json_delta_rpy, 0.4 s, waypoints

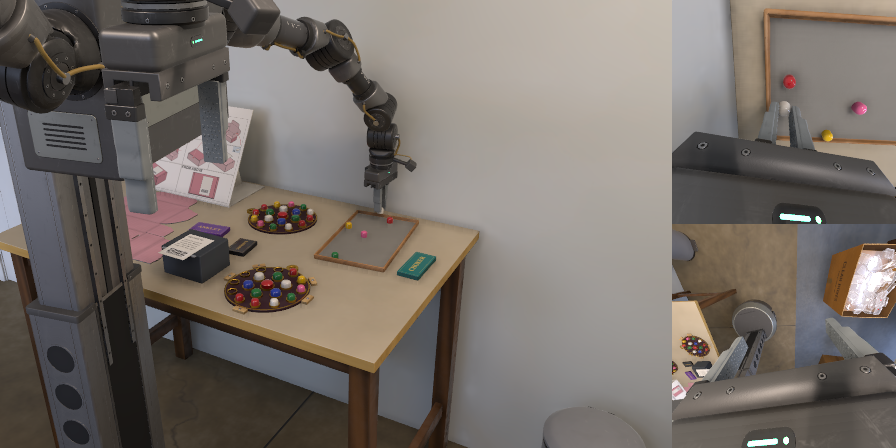R 414 -479 591, 0 0 -100, 0 -100 0, 110. L 307 732 49, 0 1 -100, -27 -96 -1, 16. Base. Camera 687 -928 779, -27 87 -42, 96 30 0

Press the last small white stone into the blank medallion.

{"right": {"position": {"x": -0.8, "y": -0.4, "z": 0.1}, "rotation": {"roll": 0.0, "pitch": -0.1, "yaw": 0.0}}, "left": {"position": {"x": -68.8, "y": -147.9, "z": 12.1}, "rotation": {"roll": -0.2, "pitch": 0.0, "yaw": -0.1}, "grip": 0.00}}
